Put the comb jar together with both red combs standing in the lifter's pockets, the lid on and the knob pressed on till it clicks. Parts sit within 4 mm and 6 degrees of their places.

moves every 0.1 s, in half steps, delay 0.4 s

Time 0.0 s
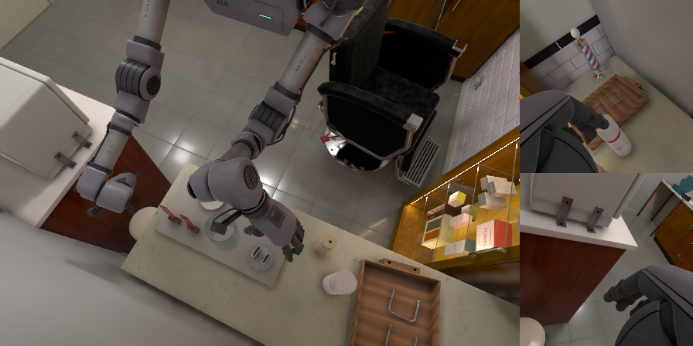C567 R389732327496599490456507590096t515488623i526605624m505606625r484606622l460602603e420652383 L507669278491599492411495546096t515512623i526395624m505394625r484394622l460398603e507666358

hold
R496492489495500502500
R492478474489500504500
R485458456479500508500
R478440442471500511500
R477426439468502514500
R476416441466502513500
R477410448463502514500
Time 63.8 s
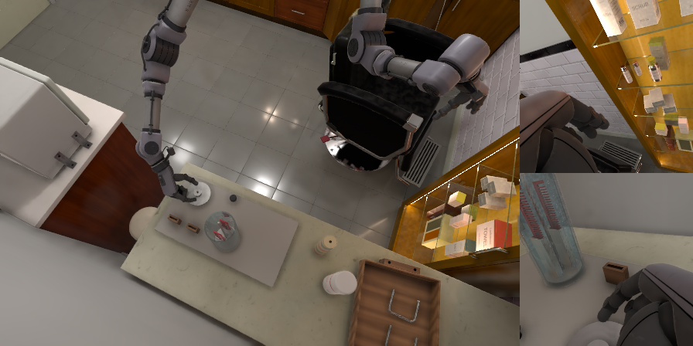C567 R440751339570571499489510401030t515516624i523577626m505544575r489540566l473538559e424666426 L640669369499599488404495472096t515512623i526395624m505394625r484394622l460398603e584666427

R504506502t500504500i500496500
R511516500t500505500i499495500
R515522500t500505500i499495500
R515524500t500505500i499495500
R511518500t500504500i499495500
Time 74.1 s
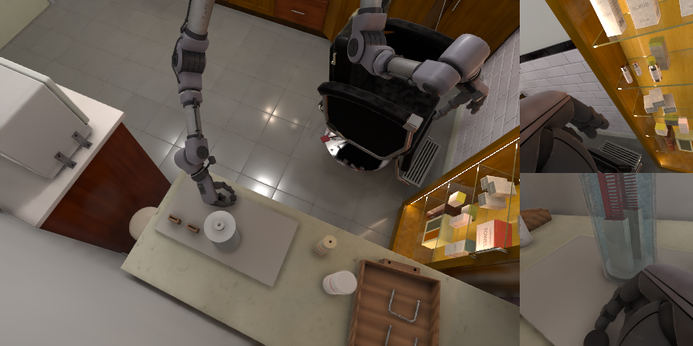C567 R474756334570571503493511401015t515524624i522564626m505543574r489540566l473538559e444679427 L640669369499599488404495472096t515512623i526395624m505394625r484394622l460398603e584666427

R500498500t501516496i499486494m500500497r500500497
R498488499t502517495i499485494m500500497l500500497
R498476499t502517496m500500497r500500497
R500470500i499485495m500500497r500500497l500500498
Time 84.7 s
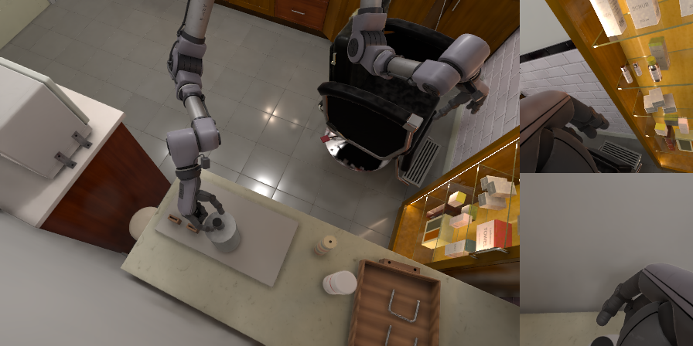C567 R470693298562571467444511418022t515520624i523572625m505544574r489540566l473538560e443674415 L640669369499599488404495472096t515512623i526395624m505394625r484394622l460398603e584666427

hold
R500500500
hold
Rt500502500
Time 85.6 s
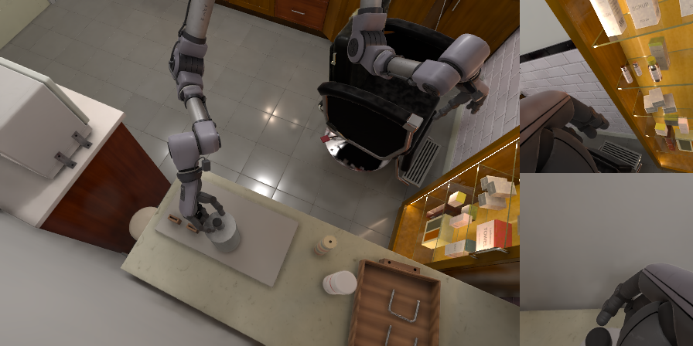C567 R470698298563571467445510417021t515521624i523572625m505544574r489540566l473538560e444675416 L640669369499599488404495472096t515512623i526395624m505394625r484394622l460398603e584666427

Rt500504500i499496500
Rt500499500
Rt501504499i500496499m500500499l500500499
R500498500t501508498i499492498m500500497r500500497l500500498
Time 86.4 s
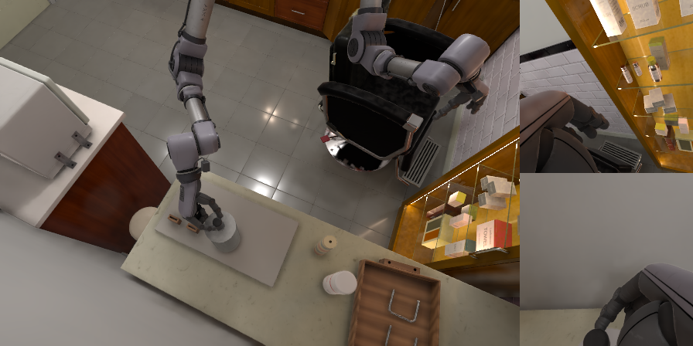C567 R470698298562571468445511417011t515528624i522564626m505544574r489540566l473538559e444674416 L640669369499599488404495472096t515512623i526395624m505394625r484394622l460398603e584666427

Rm500500497r500500497l500500498
R500496500m500500497r500500497l500500498
hold
Rm500500497r500501497l500501498
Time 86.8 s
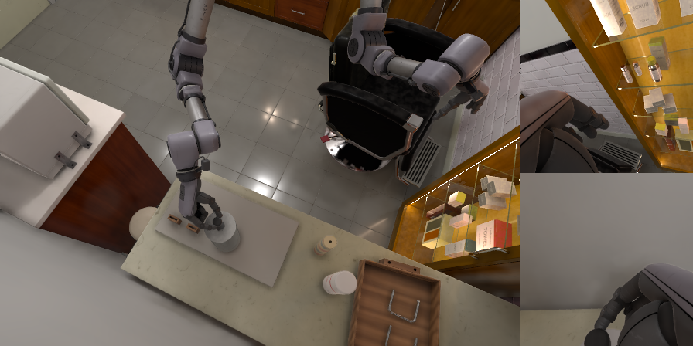C567 R470697298562571468445511417009t514530624i522564626m505544570r489540562l473538557e443674415 L640669369499599488404495472096t515512623i526395624m505394625r484394622l460398603e584666427

hold
Rt503512497m500500497l500501498
Rm500501498r500501499l500501498
hold
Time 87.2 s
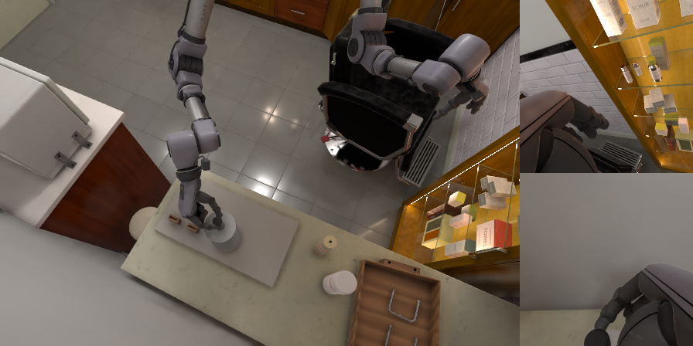C567 R470696298562571468445511417009t514530624i522564625m505544567r489540558l473538554e443674415 L640669369499599488404495472096t515512623i526395624m505394625r484394622l460398603e584666427

R501504498
R501508498
R500508500
R498504499
R498502499
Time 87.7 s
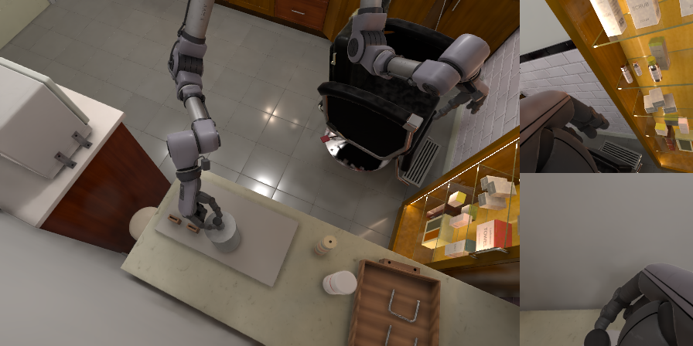C567 R470696298562571468445511417009t514530624i522564625m505545563r488542556l472539551e443674415 L640669369499599488404495472096t515512623i526395624m505394625r484394622l460398603e584666427

hold
hold
hold
hold
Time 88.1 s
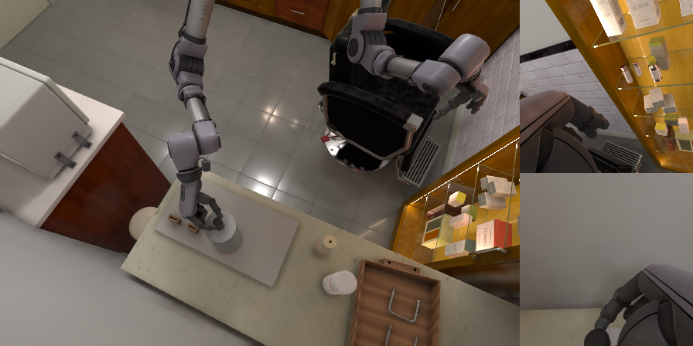C567 R470698298563571468445511417009t514530624i522564625m505545563r488542556l472539551e444674416 L640669369499599488404495472096t515512623i526395624m505394625r484394622l460398603e584666427

R500502500t502508498i499492498r500501500l500501500
Rt501502500i500498500r500501500l500501500
Rt500499500i500501500r500499500l500499500
Rr500499500l500499500
Rt500499500i500501500
Rt500499500i500501500
Rt500496500i500504500
Rt500491500i501507500m500499504r500499504l500499503
Rt501490500i501510500m500499507r500499505l500499505
Rt501489500i501511500m500498507r500499507l500500506
Rt501489500i501511500m500500506r500499506l500499505
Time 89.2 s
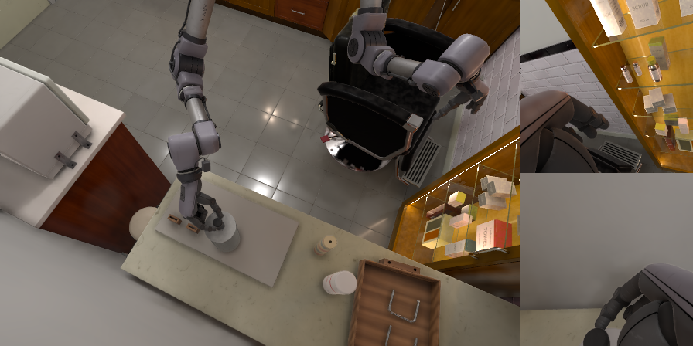C567 R470698298563571468445511417012t514528624i522566626m505545563r488542556l473539551e444674416 L640669369499599488404495472096t515512623i526395624m505394625r484394622l460398603e584666427

Rm500500504
Rt500495500m500501503l500499502
Rr500500501l500500501
Rm500500501
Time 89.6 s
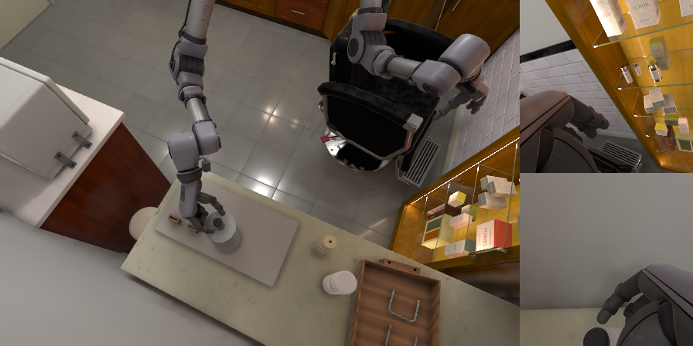C567 R470698298562571468445511417025t515519625i523574626m505543568r489541560l473538555e444674416 L640669369499599488404495472096t515512623i526395624m505394625r484394622l460398603e584666427

hold
hold
hold
R500498500
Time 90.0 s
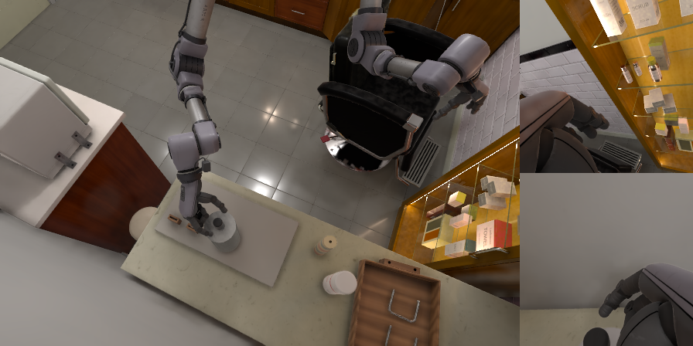C567 R470698298563571468445511417039t515510625i524583626m505544574r489540565l473537559e444674416 L640669369499599488404495472096t515512623i526395624m505394625r484394622l460398603e584666427

R497494501
R494490504
R489484506
R485478509
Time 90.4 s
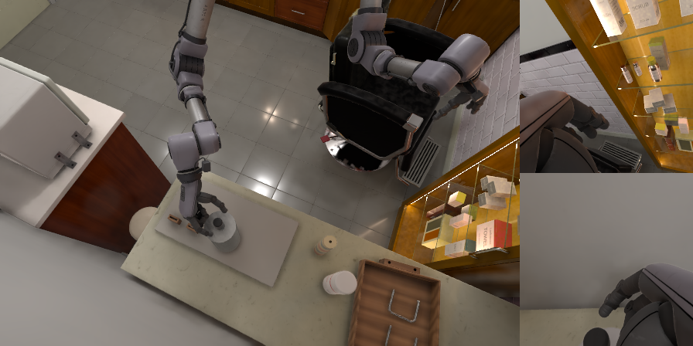C567 R470698298563571468445511417039t515509625i524583626m505543574r489540566l473537559e444674416 L640669369499599488404495472096t515512623i526395624m505394625r484394622l460398603e584666427

R477474512
R469472517
R455462524
R444454528
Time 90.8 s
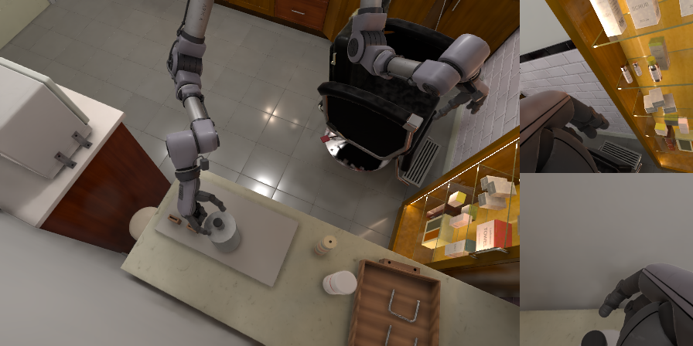C567 R469696299562571468445511417039t515509625i524583626m505543574r489540566l473537559e442674416 L640669369499599488404495472096t515512623i526395624m505394625r484394622l460398603e584666427

R440450528
R447454527
R460464522
R474476515
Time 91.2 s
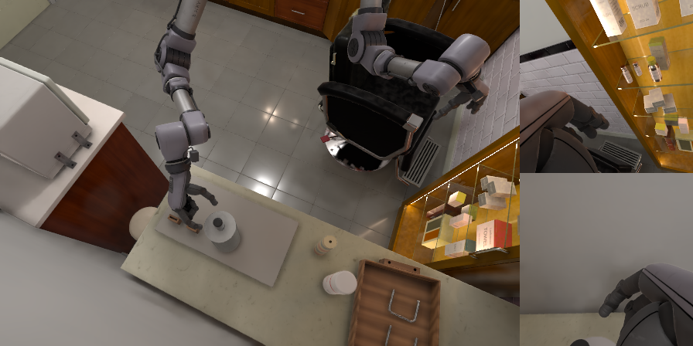C567 R462690302562571468445511417039t515509625i524583626m505543574r489540566l473537559e431668419 L640669369499599488404495472096t515512623i526395624m505394625r484394622l460398603e584666427

R488488508
hold
hold
hold
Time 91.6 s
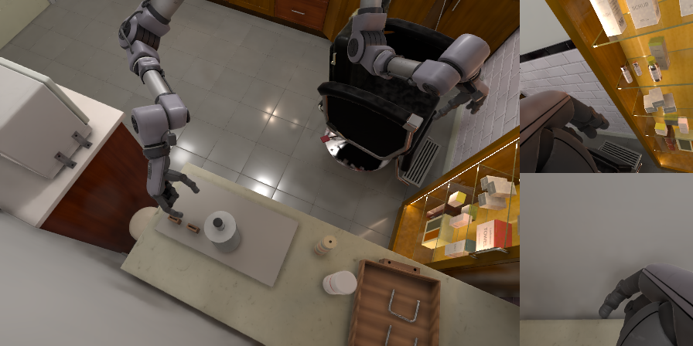C567 R452681307562571467445511417039t515509625i524583626m505543574r489540566l473537559e411651423 L640669369499599488404495472096t515512623i526395624m505394625r484394622l460398603e584666427

hold
hold
hold
hold
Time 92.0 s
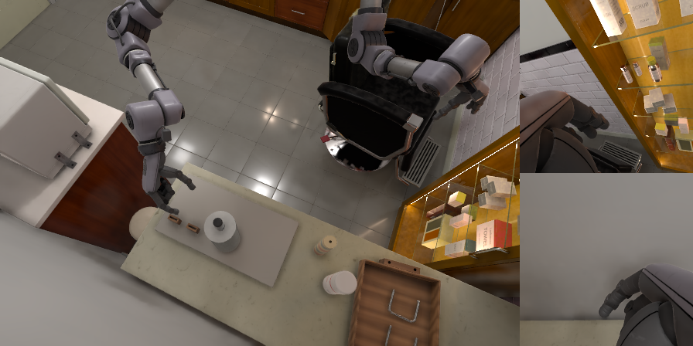C567 R450679308563571468445511417039t515509625i524583626m505543574r489540566l473537559e408646424 L640669369499599488404495472096t515512623i526395624m505394625r484394622l460398603e584666427

hold
hold
hold
hold
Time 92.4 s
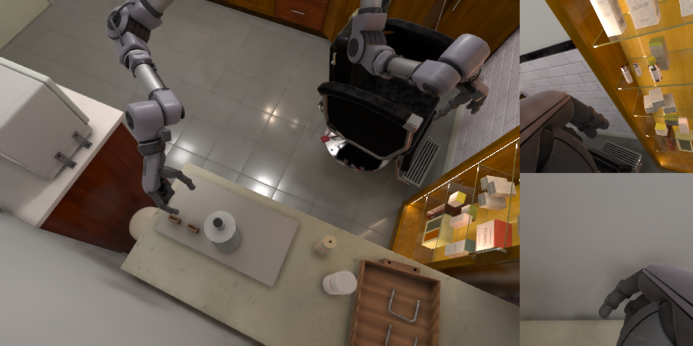C567 R450679308563571468445511417039t515509625i524583626m505543574r489540566l473537559e408647424 L640669369499599488404495472096t515512623i526395624m505394625r484394622l460398603e584666427

hold
hold
hold
hold
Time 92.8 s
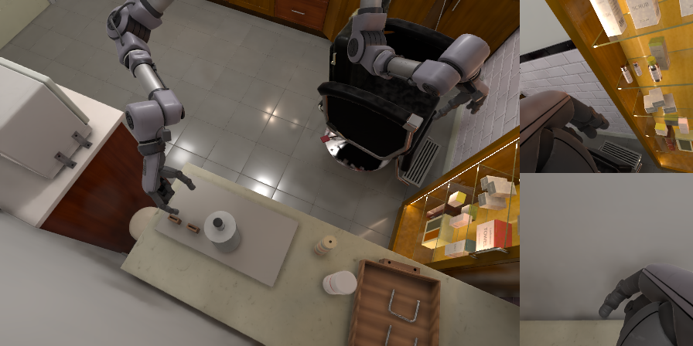C567 R450679308562571468445511417039t515509625i524583626m505543574r489540566l473537559e408647424 L640669369499599488404495472096t515512623i526395624m505394625r484394622l460398603e584666427

done
